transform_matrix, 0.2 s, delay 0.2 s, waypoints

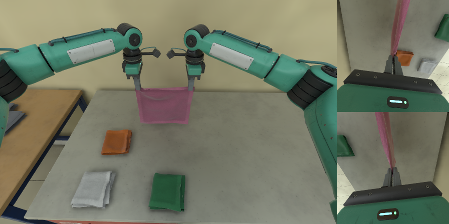R 678 -99 1080, -1 0 -100, 100 0 -1, 4. L 677 132 1085, 0 0 -100, -100 1 0, 4. Base. Head 0 46. Camera 138 0 1481, 69 0 -72, 0 -100 0
right matrix: -0.003 1.000 -0.006 0.678 1.000 0.003 0.000 -0.099 0.000 -0.006 -1.000 1.080; gripper: 0.004
left matrix: -0.005 -1.000 -0.004 0.677 -1.000 0.005 -0.003 0.132 0.003 0.004 -1.000 1.085; gripper: 0.004
base: 0.000 0.000 0.000
head: -0.002 0.799

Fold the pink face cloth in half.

right matrix: -0.004 1.000 -0.003 0.658 1.000 0.004 0.005 -0.099 0.005 -0.003 -1.000 1.050; gripper: 0.002
left matrix: 0.000 -1.000 -0.009 0.657 -1.000 0.000 -0.001 0.132 0.001 0.009 -1.000 1.055; gripper: 0.003
